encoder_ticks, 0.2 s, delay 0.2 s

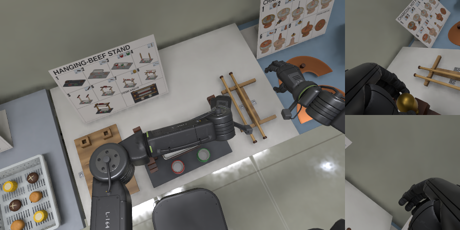R joints 117 86 -121 123 47 -41 53, 521 -340 373, 34 3 -94, 94 8 34, 48, tips 7 9 104, 18 70 105, 3 70 105, -10 69 102, -23 71 91. L joints 78 -1 -89 89 46 -70 74, 480 -187 284, -6 -13 -99, -92 39 1, 23, tips 13 -23 104, 19 -59 107, 3 -58 108, -8 -34 55, -18 -33 50. Torso joints 843. Base. Camera 295 45 1047, 27 -7 -96, -25 -97 0
3381,3023,669,3448,2588,1580,2651,48,7,9,104,18,70,105,3,70,105,-10,69,102,-23,71,91,2938,2041,1034,3057,2571,1248,2893,23,13,-23,104,19,-59,107,3,-58,108,-8,-34,55,-18,-33,50,843,0,0,2048

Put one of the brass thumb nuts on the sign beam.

3381,3023,668,3448,2588,1580,2651,48,7,9,104,18,71,105,3,71,104,-10,70,102,-23,71,91,2927,2041,1026,3053,2559,1256,2896,8,14,-36,100,18,-54,106,3,-51,106,-9,-34,55,-17,-33,50,843,0,0,2048
